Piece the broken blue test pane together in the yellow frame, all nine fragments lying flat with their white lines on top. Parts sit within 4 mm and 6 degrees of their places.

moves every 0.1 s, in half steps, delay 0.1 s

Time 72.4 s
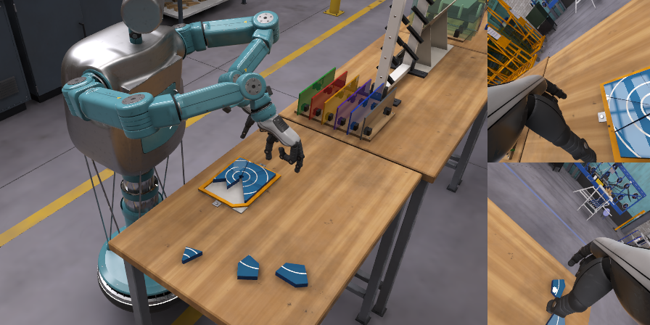C538 R532696490499600501581501442048t515503624i516590625m506544575e441659489 L522737583500600500402500518072t515512623i515395624m506456574e524666648

R520528441498504499500 L528500538500518500500
R516522453 L516500522500510500500
R514518462
R508508480501502498500
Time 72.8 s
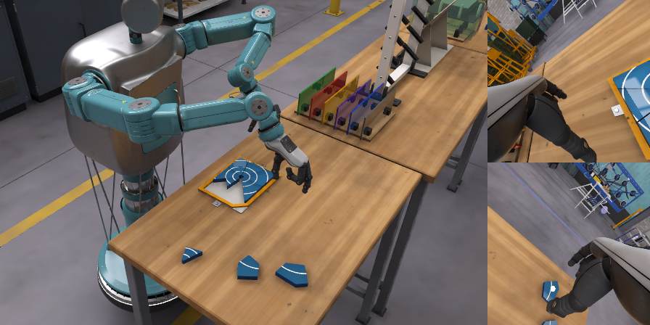C538 R536701478500600500580500440048t515503624i516590625m506544575e444663490 L527737590500600500404500529072t515512623i515395624m506456574e522667664

hold
R500500500
hold
hold
hold
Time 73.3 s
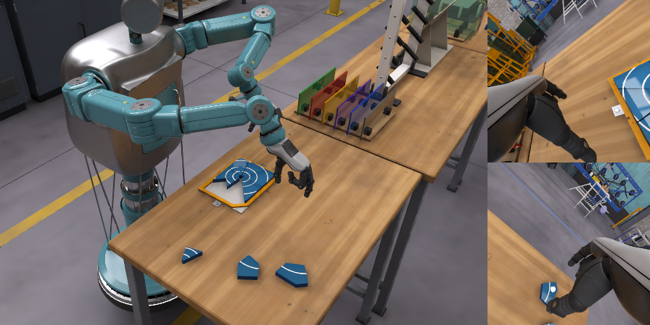C538 R537702477500600500580500440048t515503624i516590625m506544575e444664491 L527737589500600500404500529072t515512623i515395624m506456574e522667664

hold
R501502504
R503506509507500498500
R509510519514500494500
R514514529523502492500
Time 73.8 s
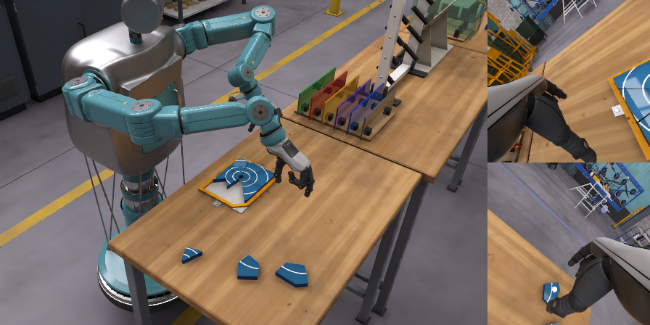C538 R537703478501600503580501440048t515503624i516590625m506544575e445664491 L527737589500600500404500529072t515512623i515395624m506456574e522667664

R517518541530502490500e502510499
R522520553540504487500e497510497
R524518559547506483500e496516493
R526514566556508481500e496522493
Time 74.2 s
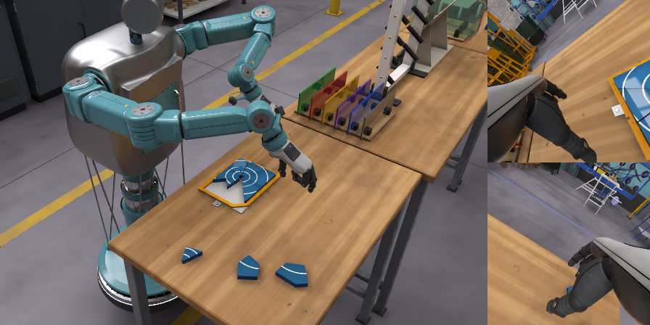C538 R542706489509596527579509439048t515503624i516590625m506544575e445667490 L527737589500600500404500529072t515512623i515395624m506456574e522667664

R527508571564512482500e498526493
R528498571572516482500e498528493
R531488570581520483500e496532493
R531478562588526485500e496534493
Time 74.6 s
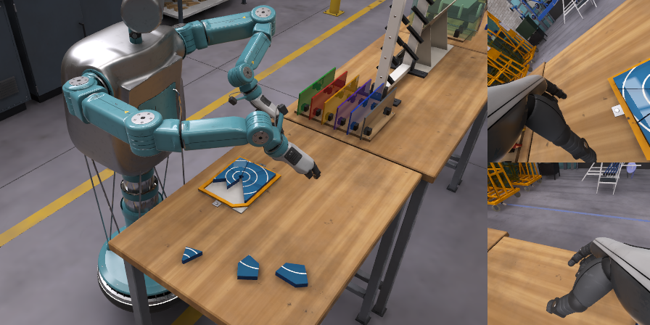C538 R548706505525571566575529441048t515503624i516590625m506544575e444672489 L527737589500600500404500529072t515512623i515395624m506456574e522667664

R531466549596532487500e494536492
R532454533603536492500e494536494
R530448518614540497500e494538494
R530446499624542504500e495538494
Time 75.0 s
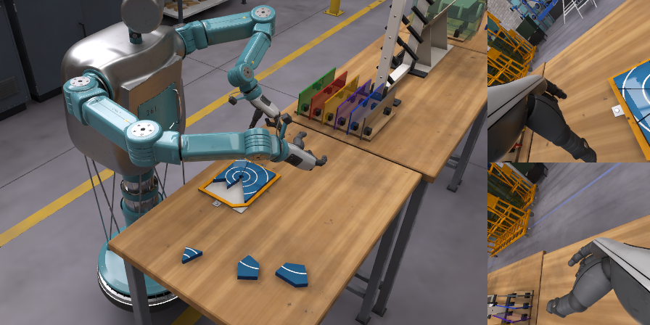C538 R555696515547512587565562456048t515503624i516590625m506544575e443679488 L527737589500600500404500529072t515512623i515395624m506456574e522667664

R527450481632542513500e493538496
R522458463640540520500e495538496
R518474447647536526500e490536497
R516498434650534529500e490536499
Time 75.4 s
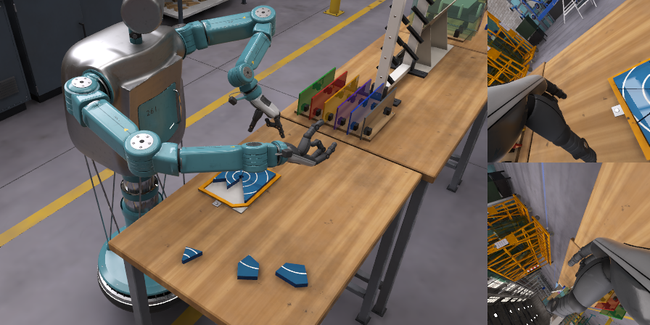C538 R562684509572449547551585515048t515503624i516590625m506544575e442686487 L527737589500600500404500529072t515512623i515395624m506456574e522667664

R511522428651532531500
R503544428651530533500
R496564430648528535500
R491580434644530535500
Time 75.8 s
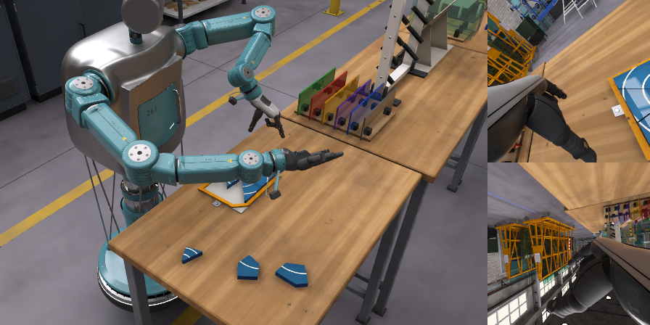C538 R564690491587460471545542579048t515503624i516590625m506544575e440694486 L527737589500600500404500529072t515512623i515395624m506456574e522667664

R482590442638530536500
R471596449631532536500
R461594450621536537500e476516489
R448592451605538538500e474512484
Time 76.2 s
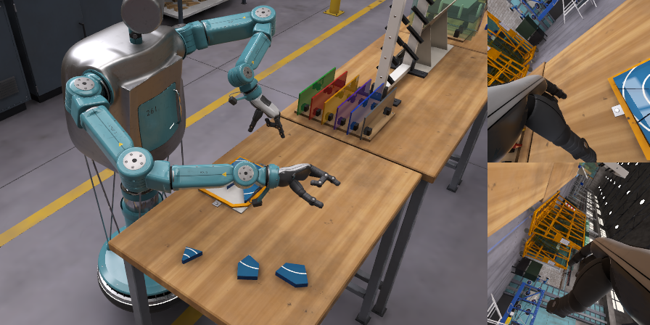C538 R560711478578529445562475574048t515503624i516590625m506544575e436698485 L527737589500600500404500529072t515512623i515395624m506456574e522667664

R433584446590538540500
R419574438576538544500
R408560439564536545500
R404546446554532544500e461476471
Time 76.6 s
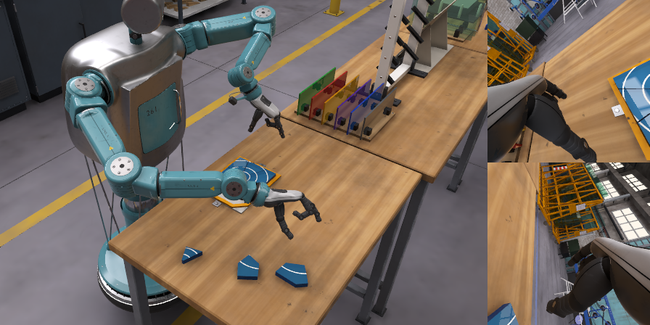C538 R544730466547579461588463532048t515503624i516590625m506544575e430699480 L527737589500600500404500529072t515512623i515395624m506456574e522667664

R405536454544528541500e462474474
R412524465537524536500e467476477
R421518478532518531500e470482481
R431510485530514526500e473484486
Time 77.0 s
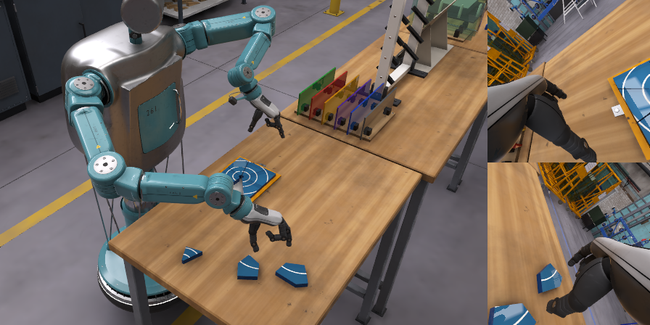C538 R523738458517597483599484505048t515503624i516590625m506544575e422694475 L527737589500600500404500529072t515512623i515395624m506456574e522667664

R442506491525512522500e478486489
R456504495518510518500
R469504499513506512500
R484500499
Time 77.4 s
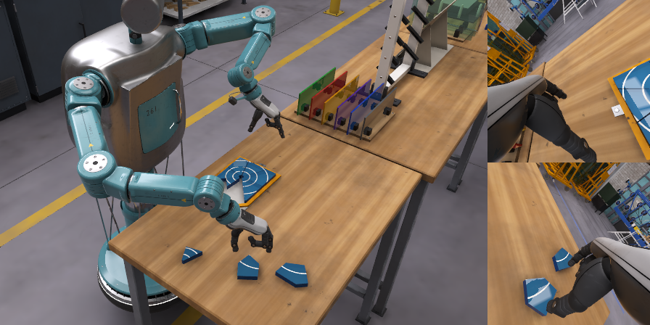C538 R512739457502600498600498495048t515503624i516590625m506544575e417692472 L527737589500600500404500529072t515512623i515395624m506456574e522667664

R492500498503502503500
hold
hold
R502514501
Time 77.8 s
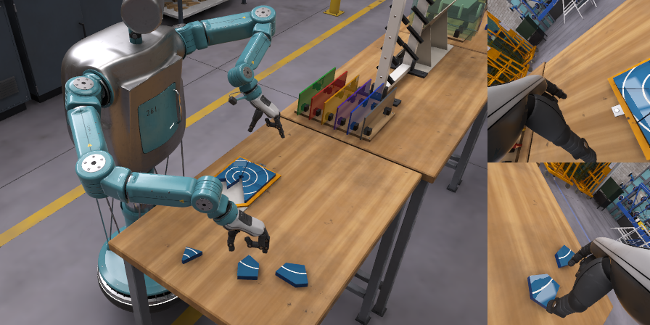C538 R510739457500600500600500494048t515503624i516590625m506544575e416691472 L527737589500600500404500529072t515512623i515395624m506456574e522667664

R500528500
R500540500500498500500
R502542501
R502540501
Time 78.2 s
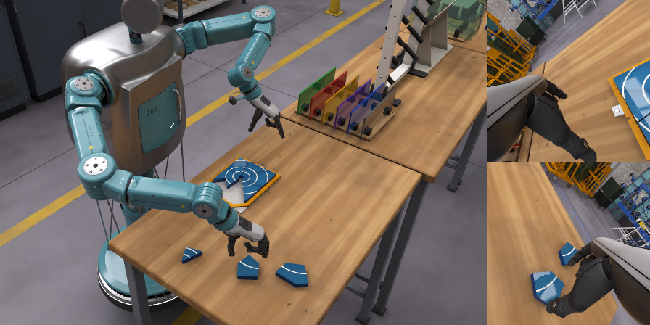C538 R510745457500600500600500495048t515503624i516590625m506544575e416694472 L527737589500600500404500529072t515512623i515395624m506456574e522667664

R500534500
R499518502498500499500
hold
R500500500
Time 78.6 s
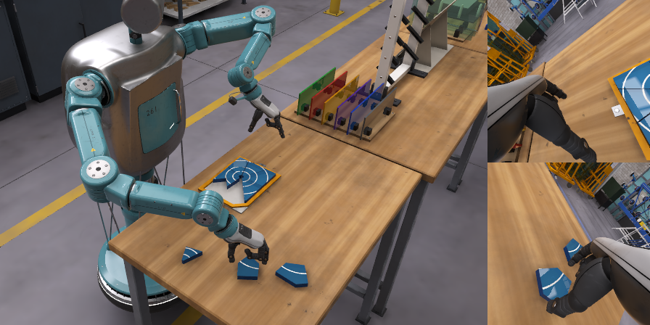C538 R510751457500600500600500495048t515503624i516590625m506544575e417697473 L527737589500600500404500529072t515512623i515395624m506456574e522667664

hold
hold
R500510500
R500518500
R499524498
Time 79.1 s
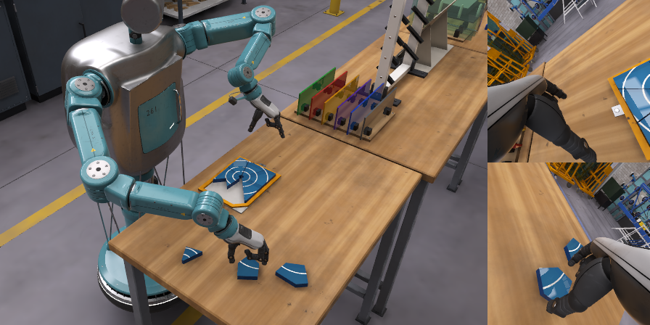C538 R510752457500600500600500495048t515503624i516590625m506544575e417697473 L527737589500600500404500529072t515512623i515395624m506456574e522667664

R499524498
R500522500
R500518500
hold
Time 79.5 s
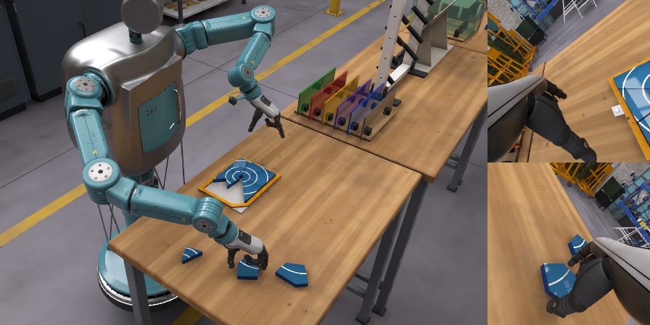C538 R510757457500600500600500495048t515503624i516590625m506544575e417699474 L527737589500600500404500529072t515512623i515395624m506456574e522667664

hold
hold
Rt500506500i500493500
Rt500511500i500488500
Rt500512500i500488500
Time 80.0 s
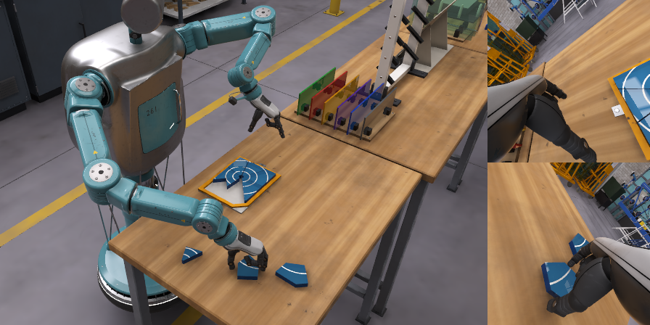C538 R510758457500600500600500495043t515507624i516586625m506544575e417700474 L527737589500600500404500529072t515512623i515395624m506456574e522667664

Rt500502500i500498500m500500499
Rt500505500i500494500m500500498
Rt501510499i501489499m500500497
Rt501512499i501488499m500500497
Rt501514498i501486498m500500497
Rm500500497
Rm500500497
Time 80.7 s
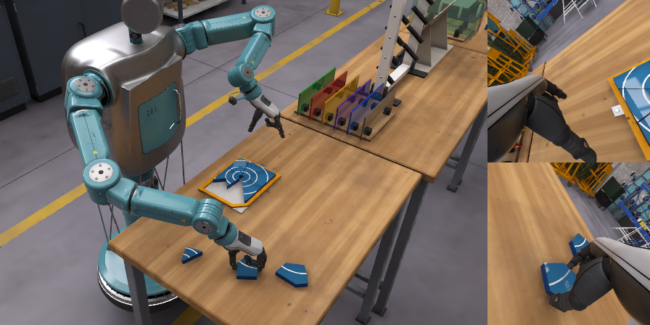C538 R510758457500600500600500495034t516513624i515580625m506544570e417700474 L527737589500600500404500529072t515512623i515395624m506456574e522667664

Rt500514499m500500497
R500498500
R500484500m500500497
R499466504
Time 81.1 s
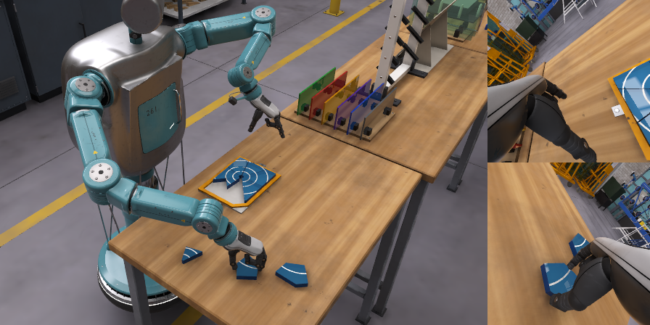C538 R510757457500600500600500495034t515512624i515579625m506544567e417700474 L527737589500600500404500529072t515512623i515395624m506456574e522667664

R494454521500504500500m500500497e483474487
R490454541502510501500e474472484
R482466566502514501500
R476480587500518500500m500501499
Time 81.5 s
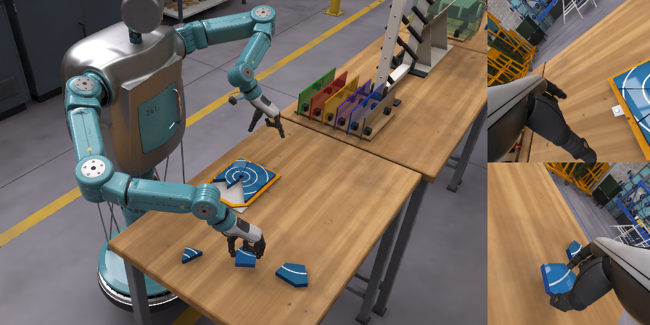C538 R509749463500600500600500490034t515512624i515579625m506544564e414695472 L527737589500600500404500529072t515512623i515395624m506456574e522667664

R470490604500522500500
R468496613502524501500
R466500619502524501500
R466500619502526501500
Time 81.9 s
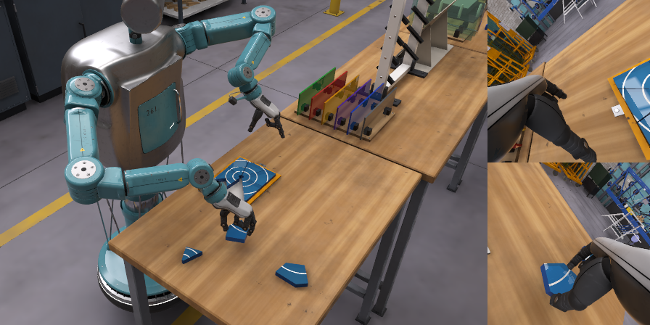C538 R502747484500600500597500475035t515512624i515579625m506545563e408695470 L527737589500600500404500529072t515512623i515395624m506456574e522667664

R467498622502526501500
R467498622502526501500
R468500620499524502500
R467500615499524502500e568526537
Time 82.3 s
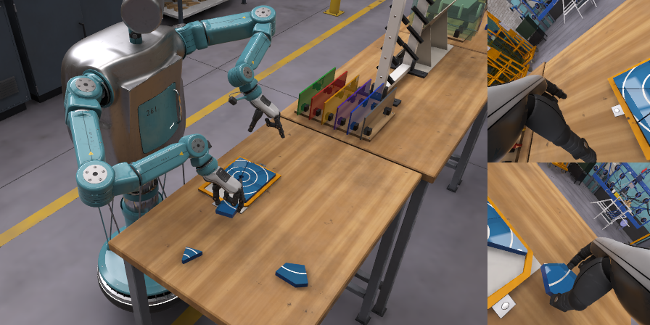C538 R495747509500600500591500458035t515512624i515579625m506545563e413700473 L527737589500600500404500529072t515512623i515395624m506456574e522667664

R469500608500522500500e571526542
R472502598500520500500e569528548
R477506583501518502500
R481508569501516502500
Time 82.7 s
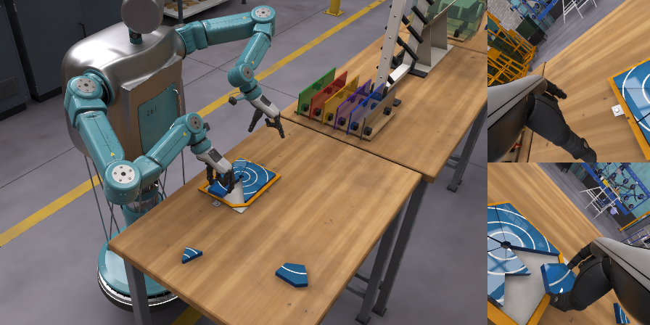C538 R488747531501600500583499444035t515512624i515579625m506545563e426706481 L527737589500600500404500529072t515512623i515395624m506456574e522667664

R487514550499510502500
R491518535500506500500
R495514515
R498504506
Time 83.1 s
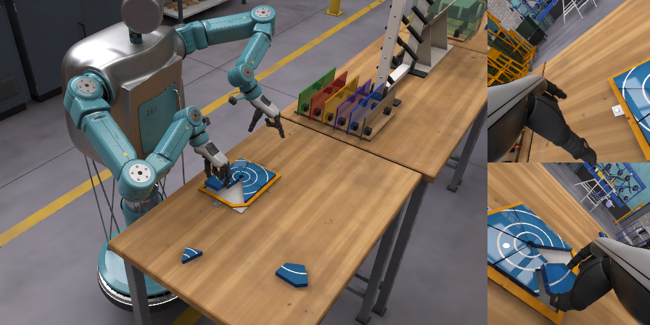C538 R486750540500600500579500438035t515512624i515579625m506545563e434712490 L527737589500600500404500529072t515512623i515395624m506456574e522667664

R500500500
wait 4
R499502502
R499504504500502500500
R499508504
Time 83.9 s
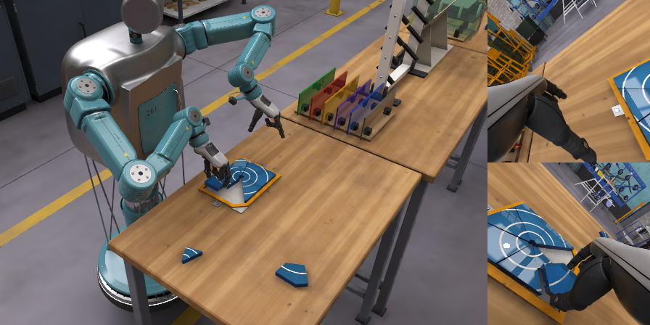C538 R486751541500600500579500438035t515512624i515579625m506545563e434712490 L527737589500600500404500529072t515512623i515395624m506456574e522667664

R500510500
R500510500
R500510500
R500510500
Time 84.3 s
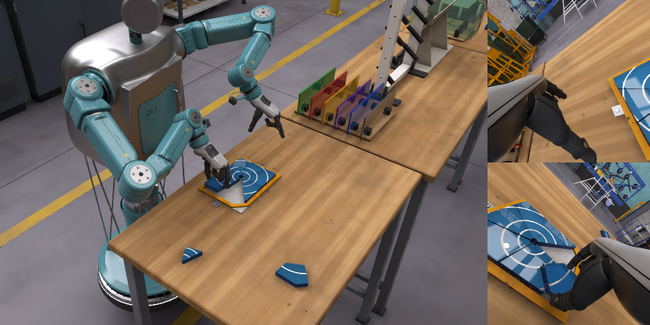C538 R485753541500600500578500438035t515512624i515579625m506545563e434713491 L527737589500600500404500529072t515512623i515395624m506456574e522667664

R500510500
R498508499
R498506501
R498504501
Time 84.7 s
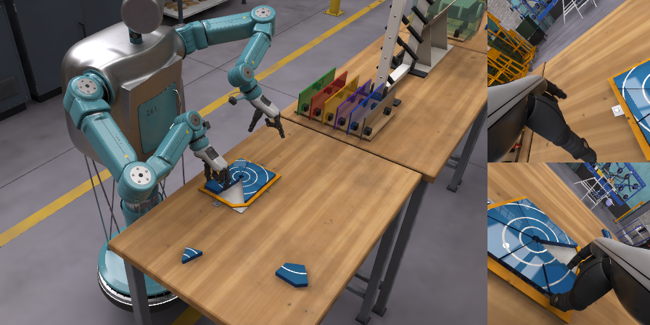C538 R485755541500600500578500438035t515512624i515579625m506545563e433714491 L527737589500600500404500529072t515512623i515395624m506456574e522667664

R498504501
hold
hold
hold
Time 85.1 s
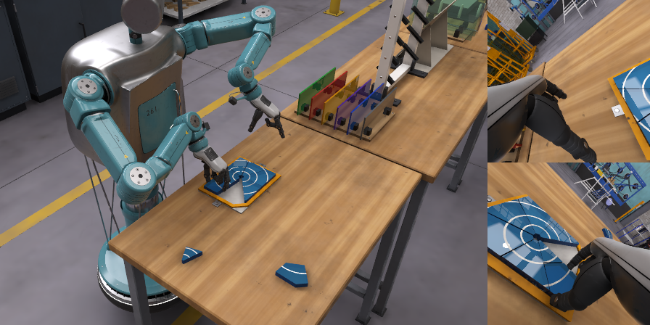C538 R485756541500600501578500438035t515512624i515579625m506545563e433715491 L527737589500600500404500529072t515512623i515395624m506456574e522667664

R500500500t501507500i501493500
Rt500499500i500499500
Ri500501500
Rt500499500i500501500
Rt500499500i500502500
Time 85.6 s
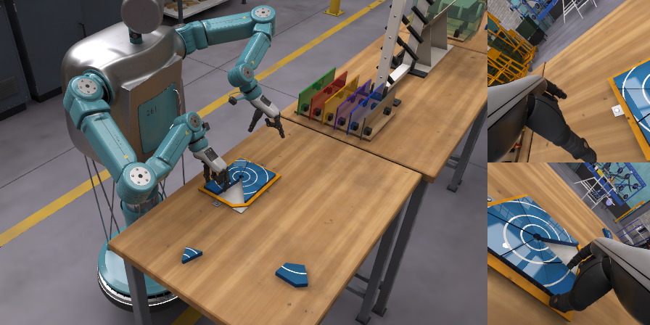C538 R485756541500600500578500438037t515511625i515581625m506545563e433715491 L527737589500600500404500529072t515512623i515395624m506456574e522667664

Rt500498500i500503500
Rt500498500
Rm500499502
Rm500499505
Rt500501500m500498507
Rt500501500m500499507
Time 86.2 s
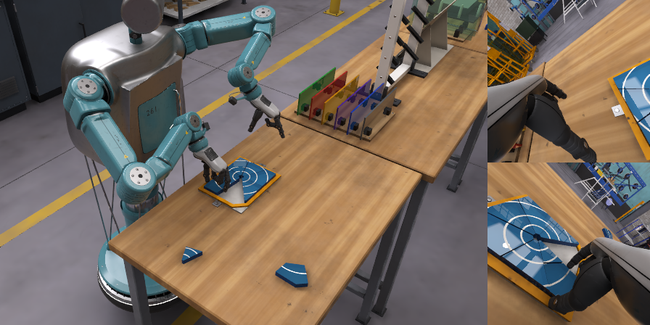C538 R485756541500600500578500438040t515508625i515584625m506544566e433715491 L527737589500600500404500529072t515512623i515395624m506456574e522667664

Rm500500506
R500490500
R501474498
R496466484500508500500t500499500i500501500m500500501e509472490
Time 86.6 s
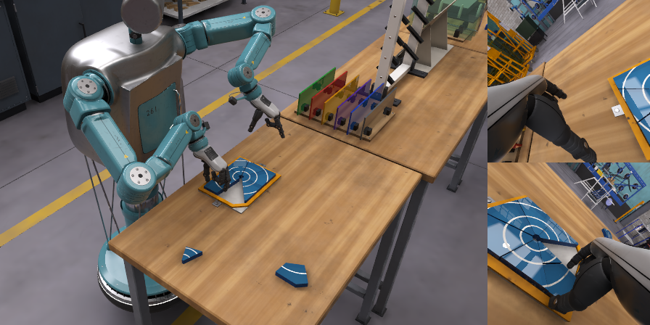C538 R485754541500600501578500438039t515509625i515584625m506543573e433715491 L527737589500600500404500529072t515512623i515395624m506456574e522667664

R491468462499522502500e507456477
R486478437499536502500e498446466
R481486417500548500500e485442460
R475494403500556500500e475436457
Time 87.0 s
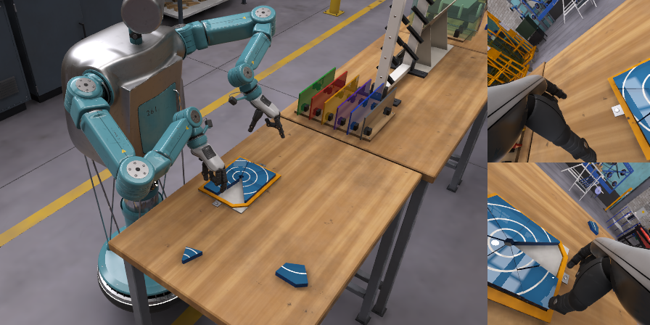C538 R483749532500600500566500425040t515508625i515585625m506543574e434707487 L527737589500600500404500529072t515512623i515395624m506456574e522667664

R473496389498562499500e470428455
R473498383499566502500e467424458
R472500381499570502500e467424465
R472500381499570502500e465432471
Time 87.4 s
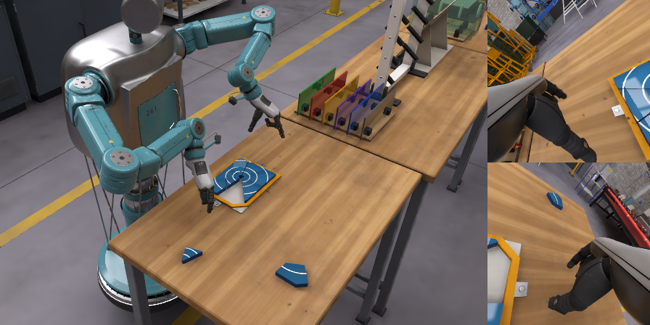C538 R478748509500600501526501403040t515508625i515585625m506543574e427693477 L527737589500600500404500529072t515512623i515395624m506456574e522667664

R472498381498568499500e459460475
R474498387498564499500e462486482
R475500398499558502500e465498485
R479502412499550502500e474502490
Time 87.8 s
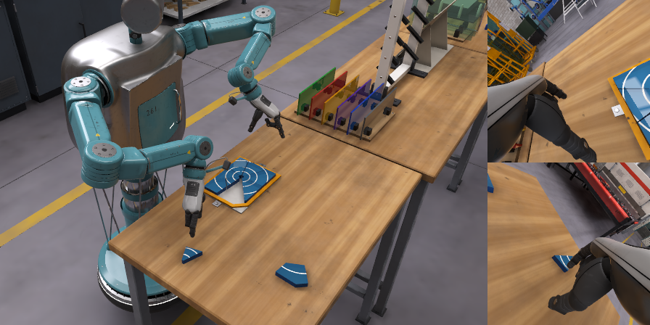C538 R472748484500600500478500402040t515508625i515585625m506543574e419683472 L527737589500600500404500529072t515512623i515395624m506456574e522667664

R482504423500544500500e483504495
R487508440498534499500e489504497
R490514457498524499500
R493516475498514499500
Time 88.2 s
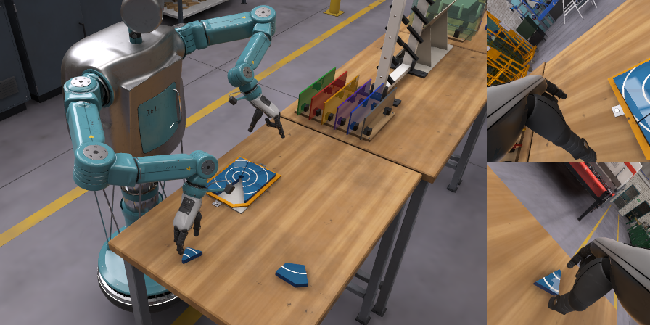C538 R469749470500600500451500413040t515508625i515585625m506543574e415684470 L527737589500600500404500529072t515512623i515395624m506456574e522667664

R497508489500506500500
hold
hold
R501508502
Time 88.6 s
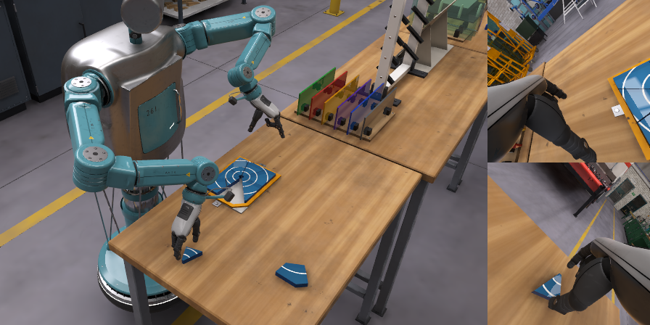C538 R468751467500600500447500415040t515508625i515585625m506543574e414685470 L527737589500600500404500529072t515512623i515395624m506456574e522667664

R502518501
R500524500
R500524500
R500522500
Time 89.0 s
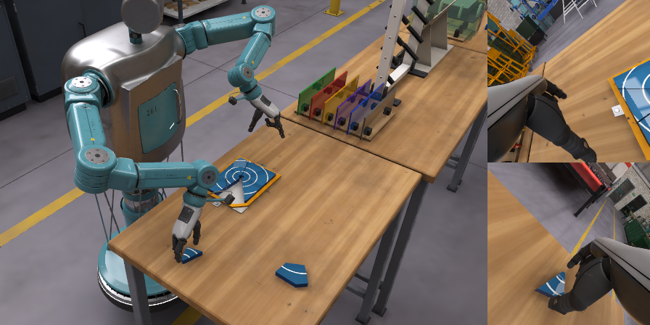C538 R468755468500600500447500415040t515508625i515585625m506543574e415686470 L527737589500600500404500529072t515512623i515395624m506456574e522667664

R500516500
hold
hold
Rt500501500i500497500
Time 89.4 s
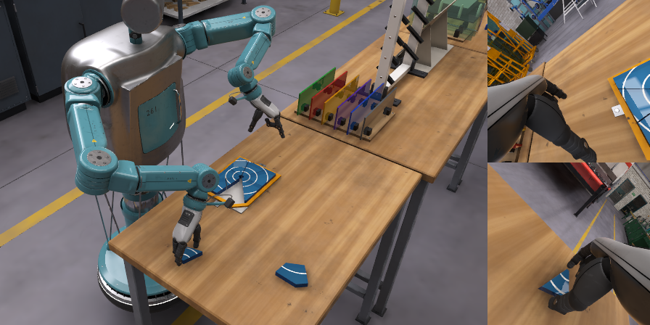C538 R468757468500600500447500415040t515508625i515585625m506543574e415688471 L527737589500600500404500529072t515512623i515395624m506456574e522667664

Rt500507500i500492500
Rt500511500i500489500
Rt500510500i500495500
Rt500498500
Rt500501499i500495499
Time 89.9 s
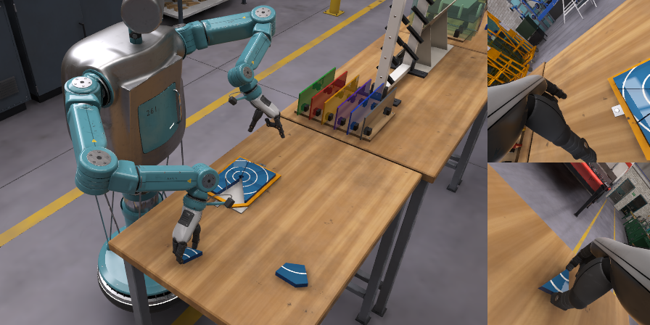C538 R468757468500600500447500415030t515515625i515577626m506543574e415688471 L527737589500600500404500529072t515512623i515395624m506456574e522667664

Rt501507499i501489499m500500497
Rt501513498i501487498
Rm500500497
Rt501515498i501487498m500500497
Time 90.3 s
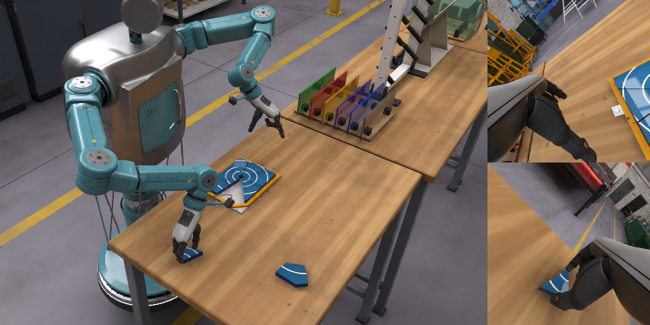C538 R468757468500600500447500415029t515515624i515575625m506543572e415688471 L527737589500600500404500529072t515512623i515395624m506456574e522667664

Rm500500497
Rm500500497
Rm500500497
hold
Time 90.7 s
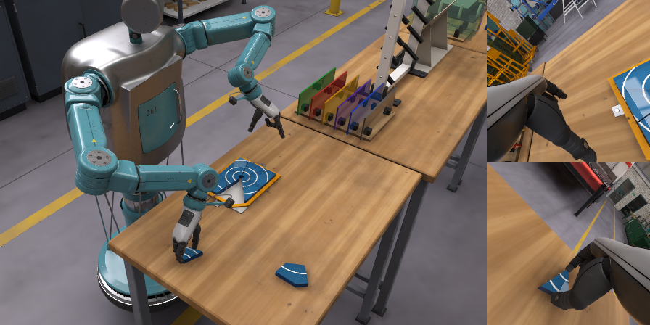C538 R468757468500600500447500415029t515515624i515575625m506543568e415688471 L527737589500600500404500529072t515512623i515395624m506456574e522667664

R500492500i502486497m500500497
R500474500
R504458507500490500500
R510450522500472500500t500514498i501487498m500501498
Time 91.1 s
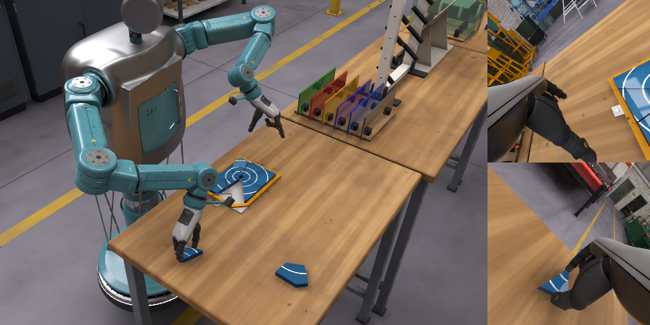C538 R468755468500600500447500415029t515515624i515574625m506543565e415687470 L527737589500600500404500529072t515512623i515395624m506456574e522667664

R518458537500454500500e497474497
R524476551500436500500e497476497
R528490561500422500500e493482496
R530498568500412500500e492490498
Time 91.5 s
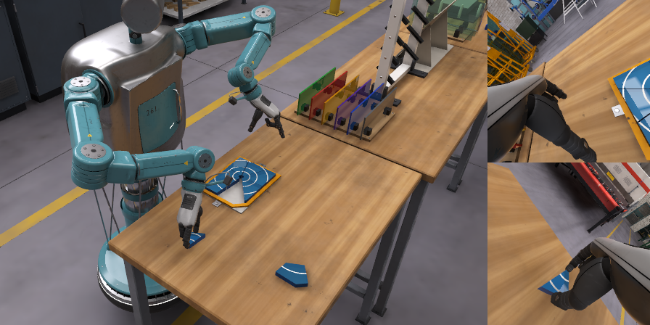C538 R472747475500600500475500403029t515515624i515575625m506544563e414682470 L527737589500600500404500529072t515512623i515395624m506456574e522667664

R532500573500408500500e490492497
R534500575502406501500e489492497
R536500576502406499500e487492496
R536500574502406499500e487492496
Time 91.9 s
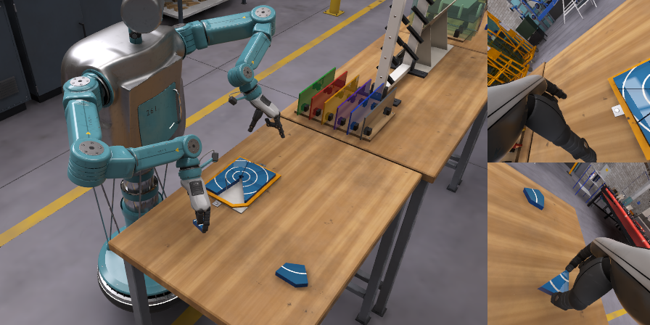C538 R478747490499600500539500408029t515515624i515575625m506544563e412680469 L527737589500600500404500529072t515512623i515395624m506456574e522667664

R534500573502404499500e487492496
R534500573502404501500e494492498
R534500573502404501500e502488501
R536500576502404499500e511486503
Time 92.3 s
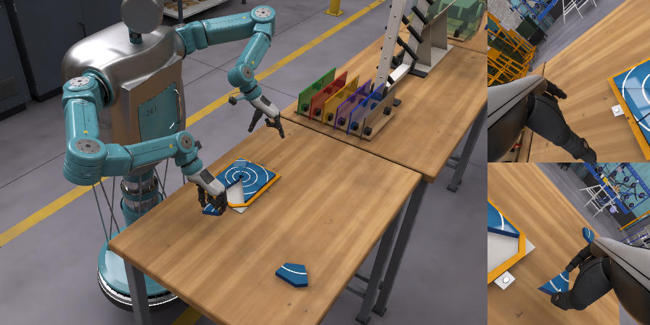C538 R485747505499600499589500454029t515515624i515575625m506544563e411678469 L527737589500600500404500529072t515512623i515395624m506456574e522667664

R536498576502406499500e525480508
R536500574502406499500e542472515
R533500569502410501500
R531500562502418501500 L500500500
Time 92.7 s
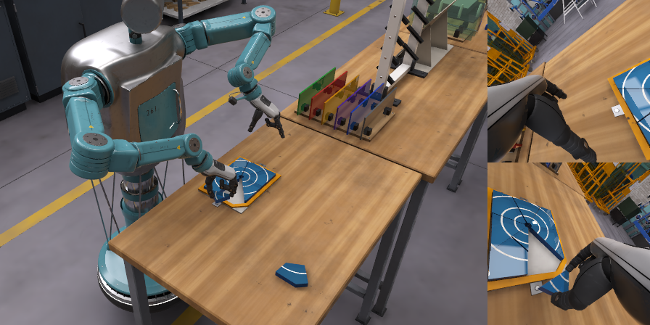C538 R492747521499600499598501521029t515515624i515575625m506544563e416674471 L527737589500600500404500529072t515512623i515395624m506456574e522667664

R531498557502426499500
R531498555502426499500
R529498557502426499500
R524502553502432501500
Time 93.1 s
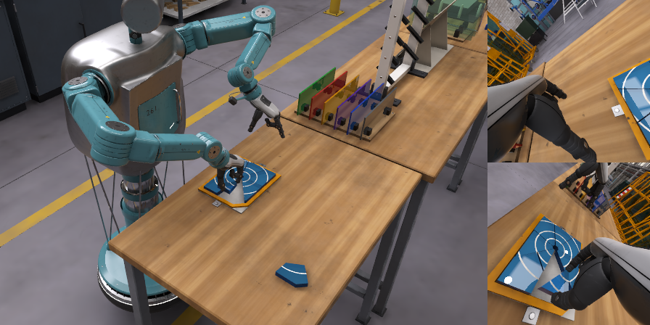C538 R498747533500600499572501570029t515515624i515575625m506544563e428671476 L527737589500600500404500529072t515512623i515395624m506456574e522667664

R519506548500440500500
R514514536501454498500
R511520524502470499500
R507516512501484498500
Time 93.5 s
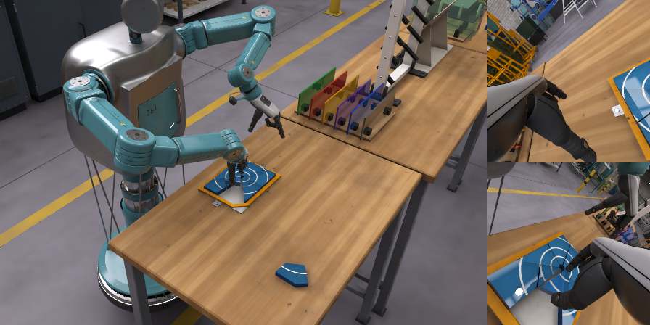C538 R502748543500600500536500593029t515515624i515575625m506544563e438681483 L527737589500600500404500529072t515512623i515395624m506456574e522667664

hold
hold
hold
hold
